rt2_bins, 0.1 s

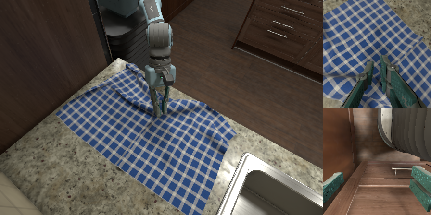R 222 -252 650, 0 0 -100, 0 100 0, 120. L 479 601 1017, 38 31 -87, 78 -61 12, 14. Camera 747 768 1527, -46 -28 -85, -57 82 3

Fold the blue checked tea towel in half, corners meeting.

0 128 128 128 128 128 128 0 140 117 128 133 120 119 225
